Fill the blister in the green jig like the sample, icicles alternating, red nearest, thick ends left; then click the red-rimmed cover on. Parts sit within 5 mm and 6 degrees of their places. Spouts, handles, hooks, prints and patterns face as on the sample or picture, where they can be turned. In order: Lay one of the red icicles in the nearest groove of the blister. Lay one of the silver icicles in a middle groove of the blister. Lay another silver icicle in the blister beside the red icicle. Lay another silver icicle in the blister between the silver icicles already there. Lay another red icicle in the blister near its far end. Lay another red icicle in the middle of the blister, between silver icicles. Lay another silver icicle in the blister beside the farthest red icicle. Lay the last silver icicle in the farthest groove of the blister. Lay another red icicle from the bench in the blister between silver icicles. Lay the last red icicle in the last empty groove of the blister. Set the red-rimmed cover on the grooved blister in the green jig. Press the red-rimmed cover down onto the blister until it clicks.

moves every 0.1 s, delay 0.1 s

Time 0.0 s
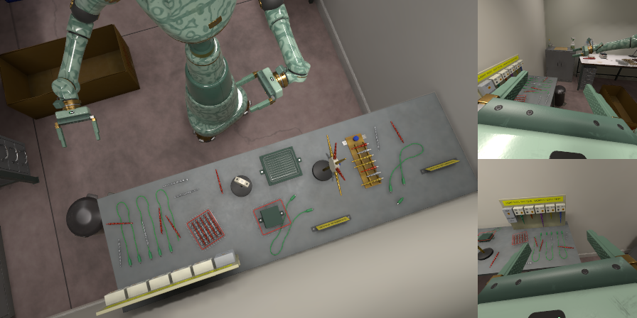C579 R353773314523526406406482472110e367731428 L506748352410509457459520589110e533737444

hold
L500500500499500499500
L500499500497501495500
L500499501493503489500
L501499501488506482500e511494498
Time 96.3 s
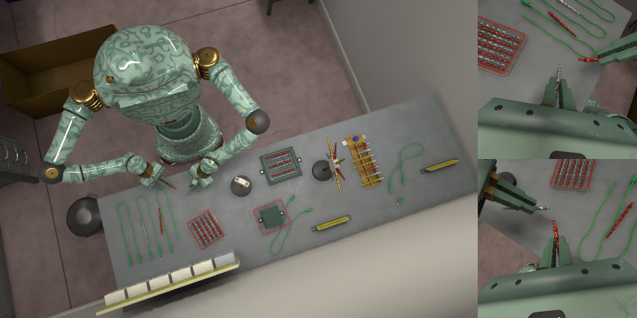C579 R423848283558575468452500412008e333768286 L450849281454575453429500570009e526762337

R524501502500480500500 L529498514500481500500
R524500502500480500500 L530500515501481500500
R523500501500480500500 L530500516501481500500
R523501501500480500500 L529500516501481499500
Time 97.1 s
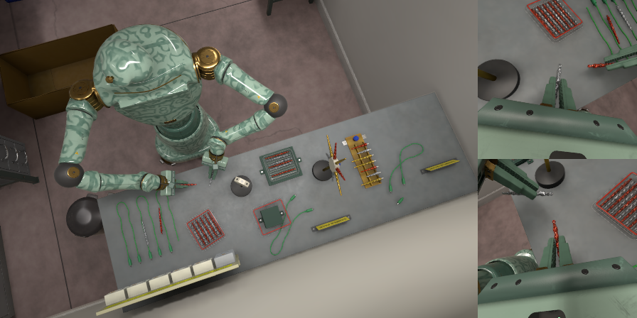C579 R444848283567574506509500400008e361753283 L475848293485576437402499522009e541772356

R523501502500480500500 L531500514501480500500
R523500502500480500500e537502506 L531500512501480500500
R524500502500480500500e530510505 L532500511500481499500
R523501502500480500500e525517504 L532500510500481499500
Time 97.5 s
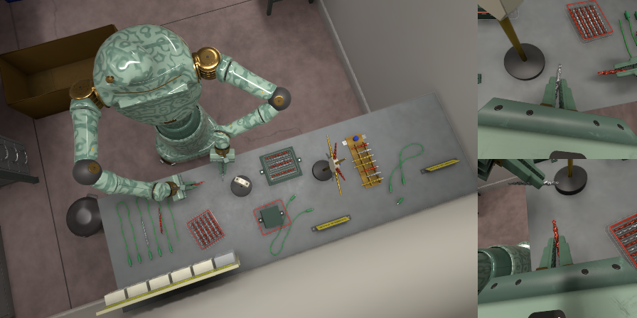C579 R453849283563574522533500406008e373753285 L486848298501577436400499497009e544773362

R523501501500480500500e524523504 L533500510500481500500
R523500501500481500500e524527505 L532500510500481500500
R521500501500483500500e523526507 L532500511500481500500
R517500501500485500500e522525508 L532500511501480500500
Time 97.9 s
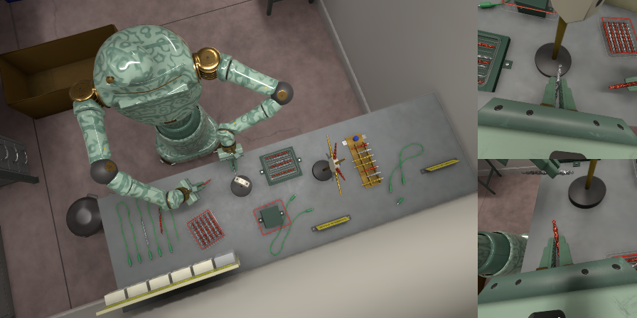C579 R463849283554574540559500419008e384762287 L500848302518577439404499471009e547774368

R512501501500489500500e517520508 L532500511501480500500
R508500500500494500500e511513506 L532499510500481500500
L532500511500481500500
L532500511500481500500
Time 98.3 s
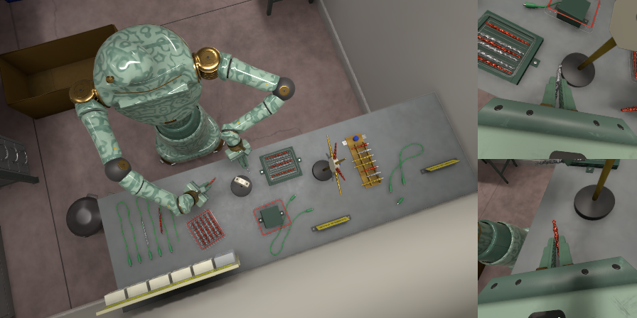C579 R468850283547574548572500430008e391770290 L514848306534577447417499445009e548774373

L532499511500481500500
L532499511501481499500
L532500511501480499500
R500499500500499500500 L532500510500480500500
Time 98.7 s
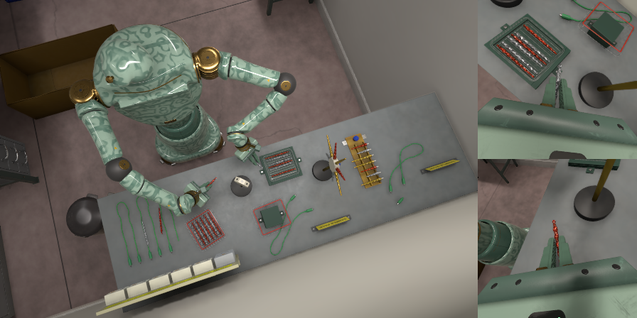C579 R468850283547574548572500430008e392770290 L529848311549577460438500422009e550773377

L532500511500481500500
L532499512500481500500e501495504
L531499512500481500500
L531499511500481500500
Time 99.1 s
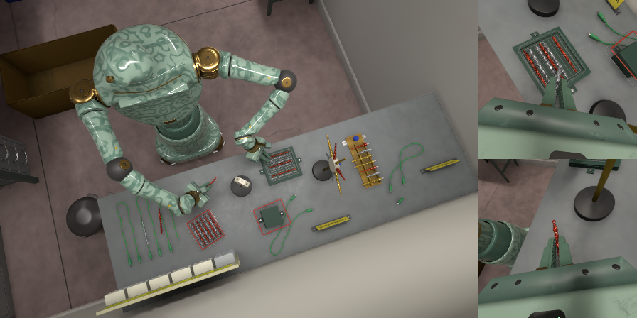C579 R468850283546574549573500431008e392771290 L541848315557578474459500409009e550773379

L531500509500481500500
L529500506500481500500
L525501500501481499500
L520501492501481499500
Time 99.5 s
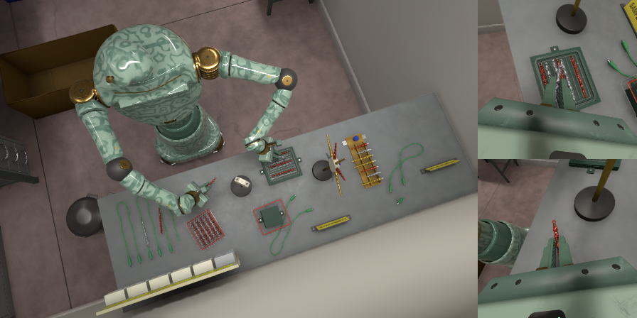C579 R468850283546574549572500431008e392770290 L555849318563578493489500401009e550772378

L515501482500481498500
L511502476500481498500
L508502475500483498500
L506502478500486498500
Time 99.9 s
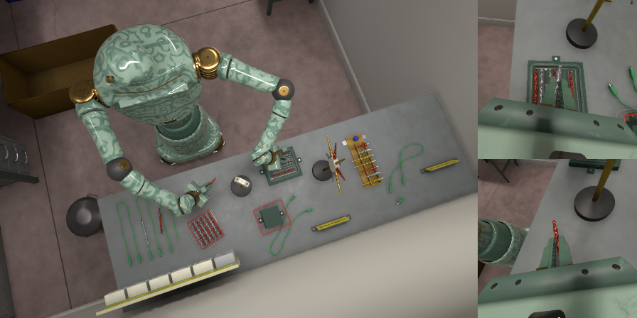C579 R468850283546574549572500431007e392770290 L562850310564576511517500401009e545773363

L504501485500490498500
L502500490500494499500
hold
L500499499
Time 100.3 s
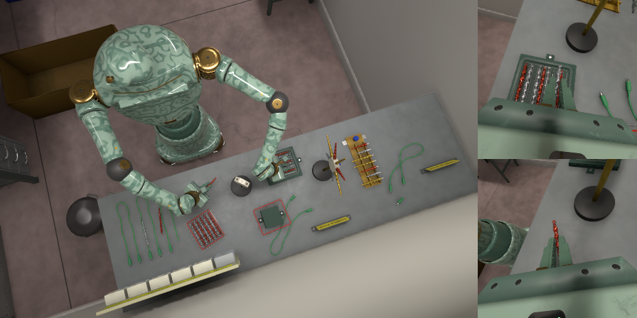C579 R468850283546574549572500431007e392770290 L563850305563575520529500404009e541775357

hold
hold
L501504501
L502509501
L503515502500499499500
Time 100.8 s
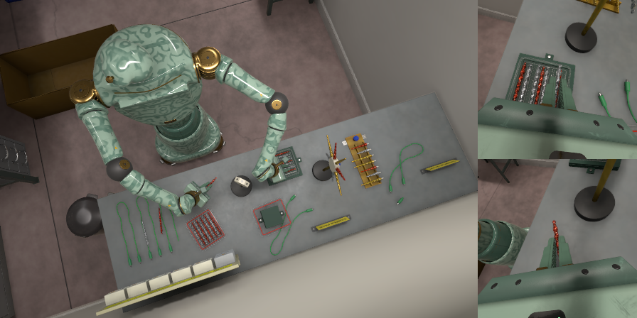C579 R468850283546574549572500431007e392770290 L563851304563575520529500404009e541776356

L504518503
L503518502
L502515502e497505496
L501509501
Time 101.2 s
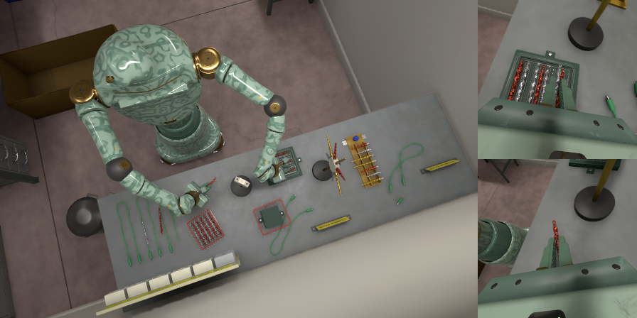C579 R468850283546574549572500431007e392770290 L565858305564574520530500405009e540779355

L501504501
hold
L499500500500500500507
hold
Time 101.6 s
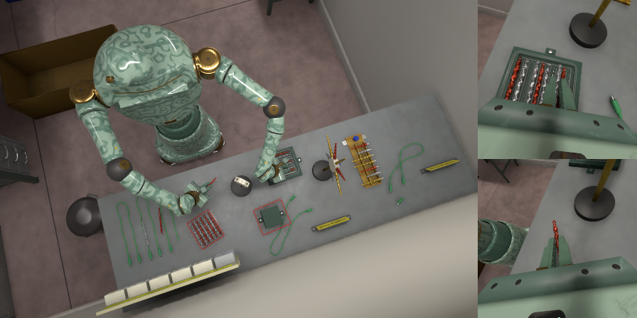C579 R468850283546574549572500431007e392770290 L565861305564574520530500405011e539780354

R499499500
R495497500500502500500 L500497501
R490492500500504500500e483489492 L500494501
R481485499500507500500e468483486 L497488502500501500500
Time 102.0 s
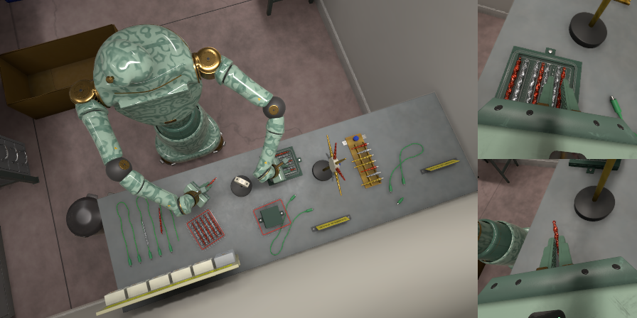C579 R467849283547574548571500430007e389768289 L565860305564574520530500405016e539779354

R474478498500509499500e456479484 L494484504500503500500
R467472497500511499500e445474486 L487482509500506500500
R463467497500513499500e444470491 L480483514500510501530
R460466498501514500500e446467497 L472484518500513501500
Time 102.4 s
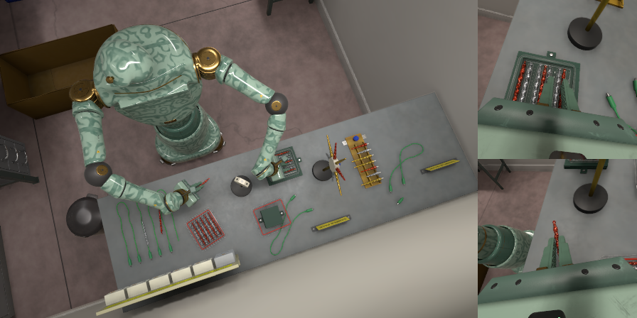C579 R456839282554574540560499420007e367757283 L561854307565574516524500403016e543775360

R460467498501514500500e451465503 L465486520500516501500
R460468498501514500500e452465508 L460489516500518501500
R460467497501514500500 L458491509500519500500
R459468497501514500500e450474516 L455495500500519499500
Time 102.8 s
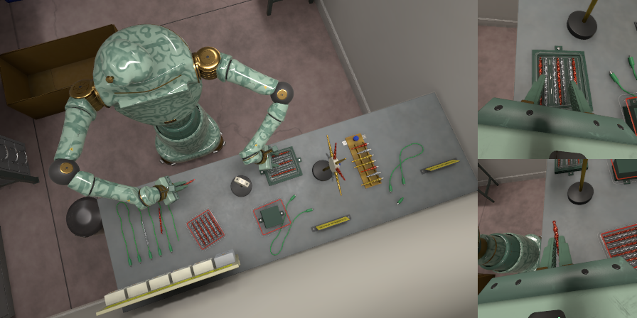C579 R441827281561573530545500411007e352746285 L549849314566575502503500400046e546772367

R460469497500514500500e448481519 L453498492501518499500
R464472496500512500500e452487520 L453499487501518499500
R469475497500510500500e460492519 L453498485500519499500
R478483498501507500500e472497514 L453499485499519499500
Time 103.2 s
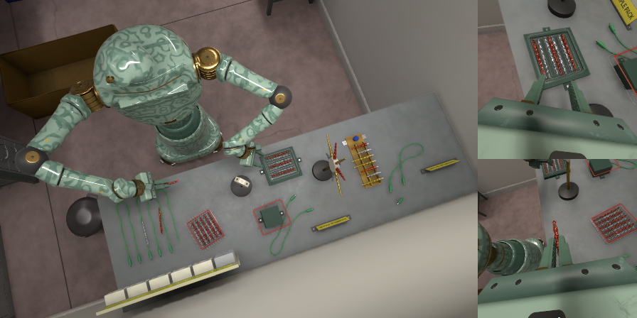C579 R424813280567572516524499403007e327737295 L527847311565574482473500404046e543773358

R486489499501505500500e482498510 L453499484499518499500
R493495499e491499505 L453500484500518499500
Re498500501 L454499484500518499500
L457499486499517499500
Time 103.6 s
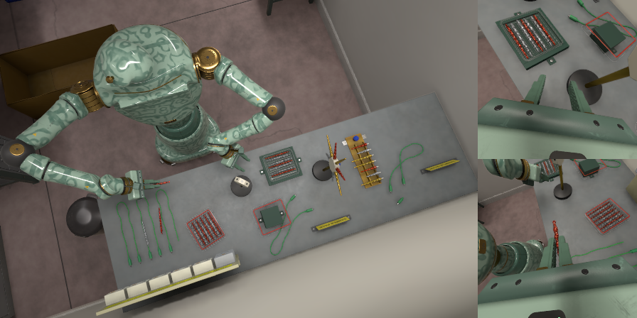C579 R419808280568572513518500402007e322736298 L507847305559573465448501414046e535775347

L463499488499515499500
L473499492499511500500
L483499495500507500500
L492500498
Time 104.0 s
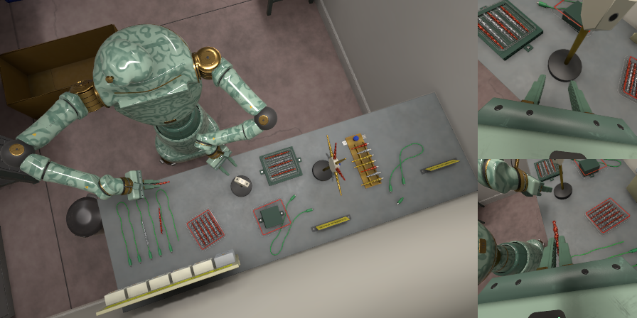C579 R419809280568572513519500402007e322736298 L494847301552572454433500426046e529777341

hold
hold
hold
B501498496
B502492486
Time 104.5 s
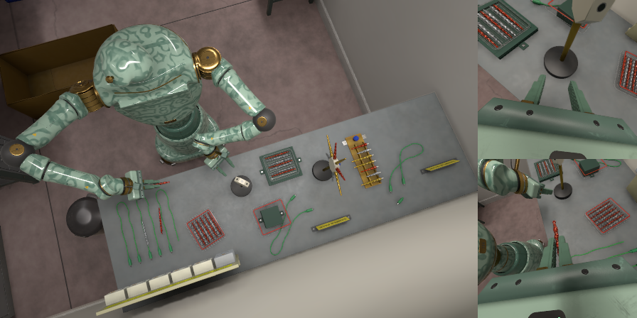C579 R419809280568572513519500402007e321736298 L492847300551572453432501427046e528777340

B504482471
B506473456
B508465444
B509460435
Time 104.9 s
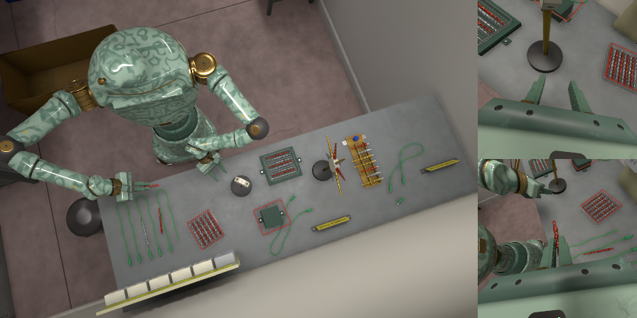C579 R400809276569572506509500400007e302736304 L476847289546572449425500434046e512777322

B509456428
B509454425
B509454426
B508457430
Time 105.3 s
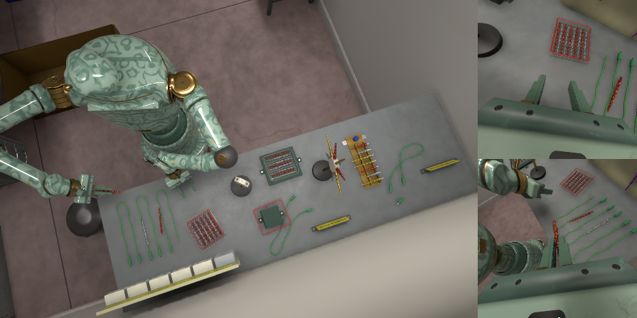C579 R358809272569572492488500401007e267736321 L435847269535572440413501450046e476777293

B508462438
B507469449
B506476461
B503485476
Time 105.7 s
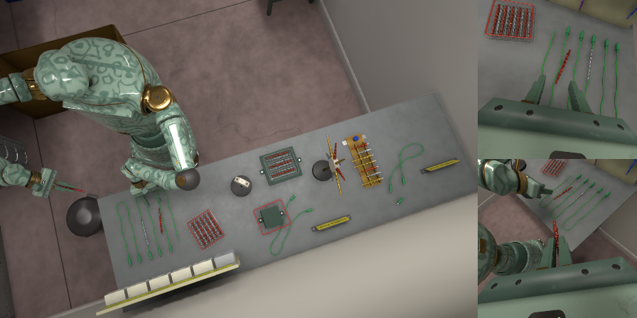C579 R324809276567572480471500404007e245737338 L399847260524572435406501466046e447777278

hold
hold
hold
hold
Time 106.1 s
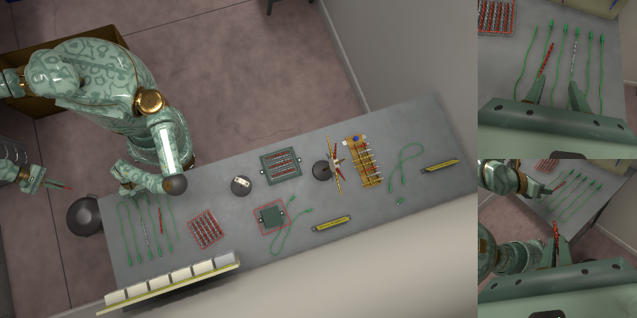C579 R319809277566572478469500405007e243736340 L393847259522572434405501469046e444777277

hold
hold
hold
hold
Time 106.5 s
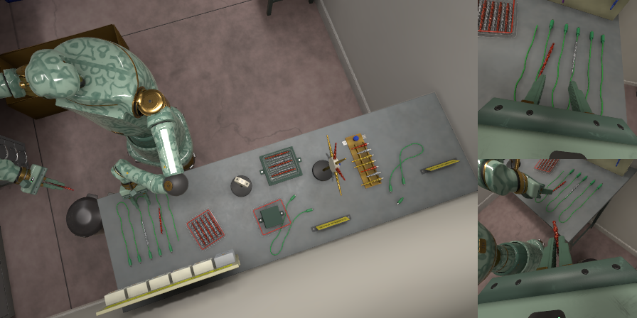C579 R319809277566572479469500405007e243736340 L393847259522572434405501469046e444777277

hold
L498500495
L497500488
L494500478
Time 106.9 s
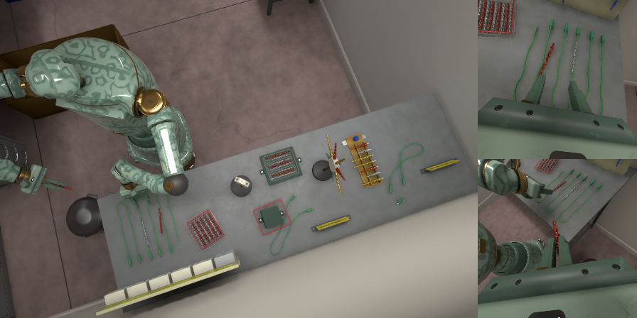C579 R319809277566572479469500405007e243736340 L393847258522572434405501469046e444777277

L492501468501501501500
L489501459
L488502454501501501500
L488501456501501501500
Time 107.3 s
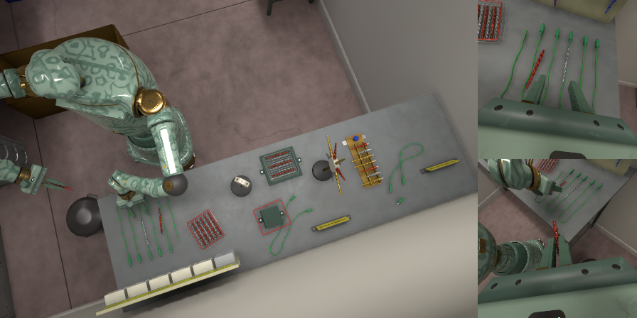C579 R319809277566572478469500405007e243736340 L389848243521573435405500469046e442777276

L490501462501501501500
L493500473
L495500483
hold
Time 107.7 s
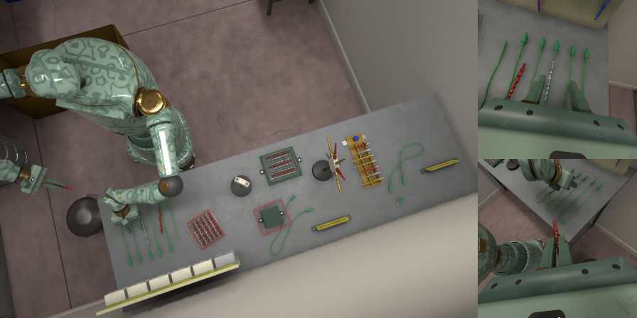C579 R319809277566572479469500405007e243736340 L385849230521574436405500470046e439777276

L499500498
hold
hold
L503502498500500500483
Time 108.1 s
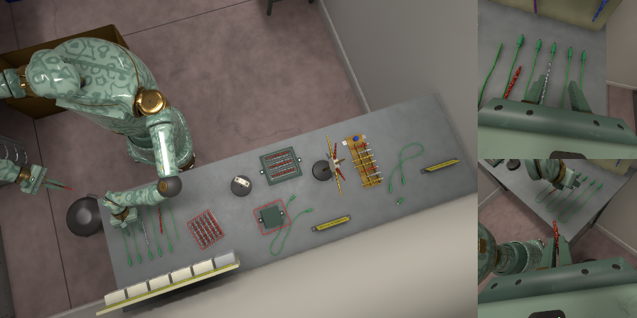C579 R319809277566572479469500405007e243736340 L384849228520574436405500470046e438777275

L507507495
L513514491501499500500
L517520487
L517525487500499500500
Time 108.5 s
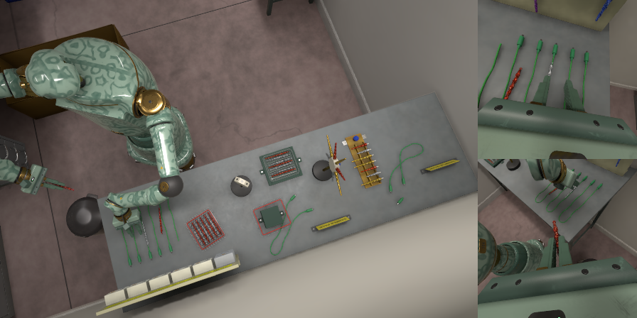C579 R319809277566572479469500405007e243736340 L388853225521575437405500469029e440780276

L515528489
L510525493500499501500
L505519496
L501511499e495504500
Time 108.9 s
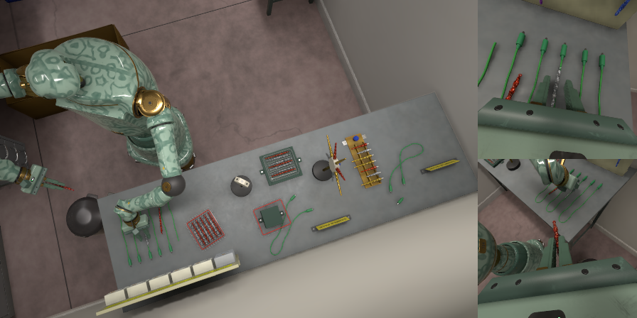C579 R319809277566572479469500405007e243736340 L393864221521575437405500468029e440786277

L500506501
hold
L500502501500500500500
L500502501500500500478
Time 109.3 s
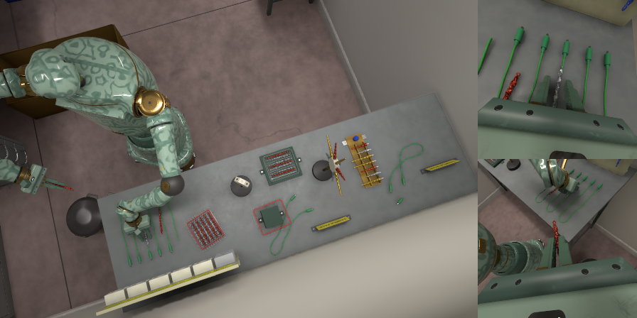C579 R319809277566572478469500405007e243736340 L393866220521574437405500468029e439786277

hold
hold
L498502499
hold
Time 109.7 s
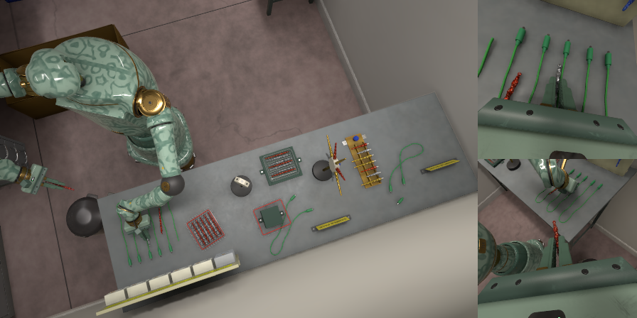C579 R319809277566572478469500405007e243736340 L394866221522574437405500468009e439786277

hold
hold
L500500500
L500497500
L500489500
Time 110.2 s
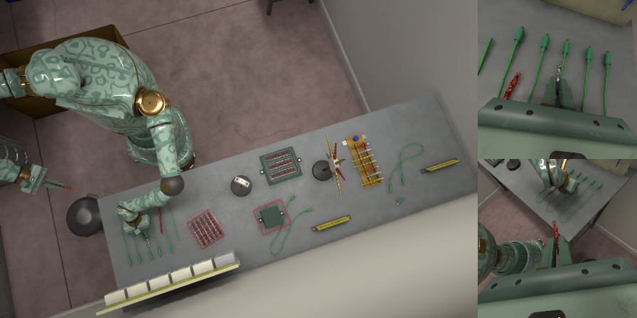C579 R319809277566572479469500405007e243736340 L393866221522574437405500468009e439786277

L500481500
L500476501
L500475500
L500479500
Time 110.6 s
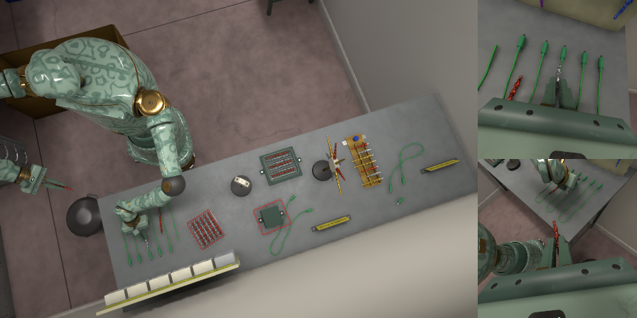C579 R319809277566572479469500405007e243736340 L393858221521575437405500468009e442781277

L500486500
L501493500
hold
L500500501
